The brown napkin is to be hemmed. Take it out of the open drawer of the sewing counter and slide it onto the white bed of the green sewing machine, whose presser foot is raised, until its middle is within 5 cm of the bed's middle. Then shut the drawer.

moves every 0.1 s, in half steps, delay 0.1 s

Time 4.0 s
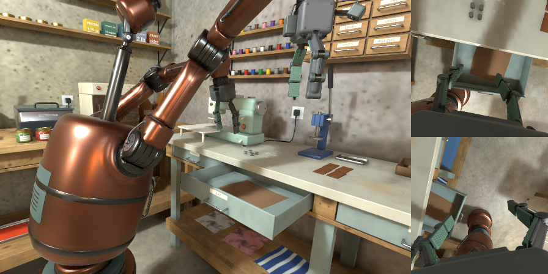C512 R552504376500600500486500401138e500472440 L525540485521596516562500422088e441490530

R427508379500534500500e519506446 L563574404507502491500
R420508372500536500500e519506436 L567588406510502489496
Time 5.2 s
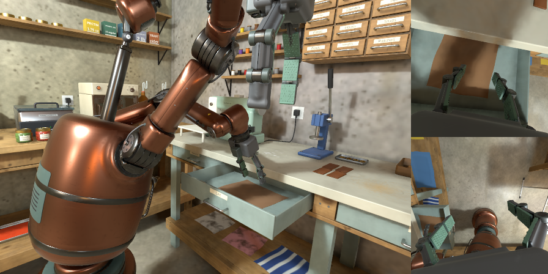C512 R526507334500600500447500415138e505475413 L550584462537589528560500420077e459517503

hold
hold
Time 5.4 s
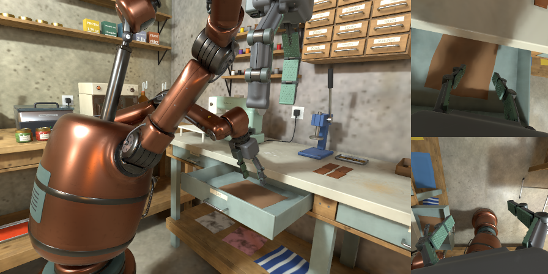C512 R525507334500600500447500415138e505475413 L551585462537588528560500420077e459518502

hold
hold
hold
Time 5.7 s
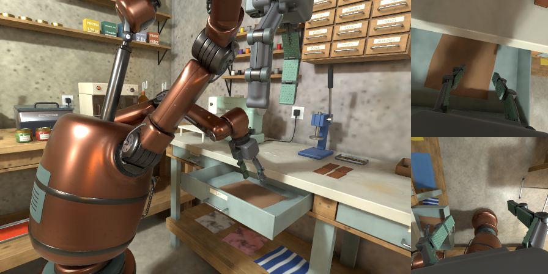C512 R526507334500600500447500415138e505475414 L551585462537588528560500420077e459519502

hold
R498496502 L498498502
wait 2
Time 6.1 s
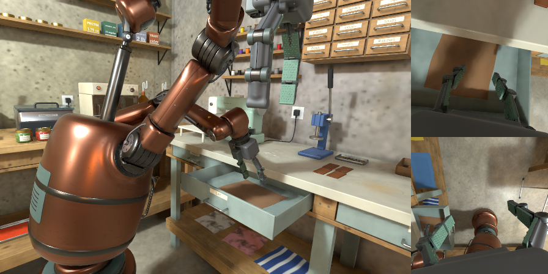C512 R526507334500600500447500415138e505475414 L551585462537588528560500420077e459519502

hold
L500498502
hold
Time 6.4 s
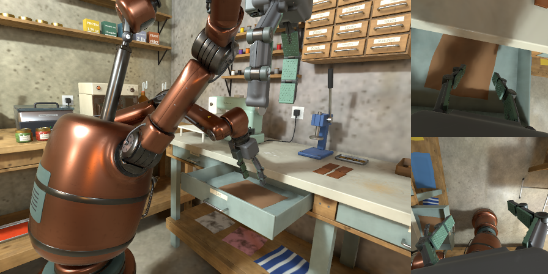C512 R525506334500600500447500415138e505475414 L551585462537588528560500420077e459518503

hold
L508514501
L518532502
